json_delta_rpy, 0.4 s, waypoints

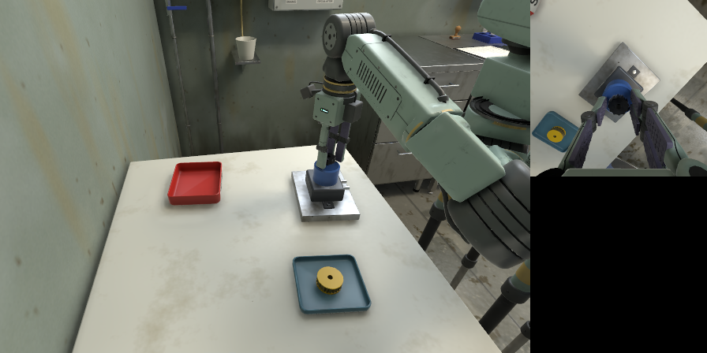R 537 -90 980, 0 0 -100, -83 -56 0, 38. Base. Camera 788 432 1340, -16 -79 -60, -98 20 1

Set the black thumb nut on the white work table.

{"arm": {"position": {"x": -0.3, "y": 0.1, "z": 0.2}, "rotation": {"roll": 0.0, "pitch": 0.0, "yaw": -0.2}, "grip": 0.00}, "base": {"forward": -0.1, "left": 0.1, "turn_left": 0.0}}
